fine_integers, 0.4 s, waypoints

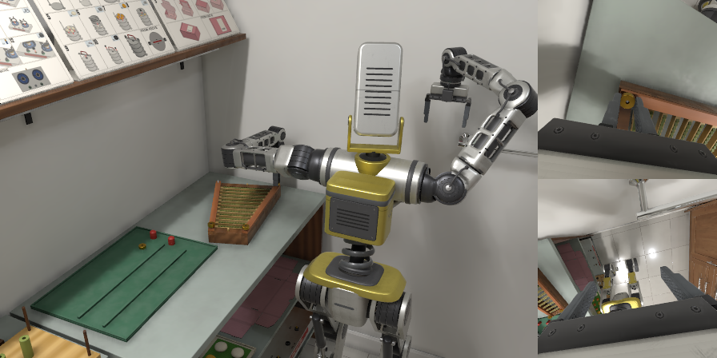R 376 -148 433, 0 0 -100, 0 -100 0, 110. L 402 482 75, 0 0 -100, -98 -20 0, 23. Base. Camera -1292 -326 960, 81 40 -42, 44 -90 -1
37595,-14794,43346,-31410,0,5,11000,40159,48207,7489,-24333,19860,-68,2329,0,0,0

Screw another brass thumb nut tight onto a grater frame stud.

37536,-14890,43348,-31409,1,5,11000,40185,48165,7568,-13944,28116,-9,1710,-73,0,1
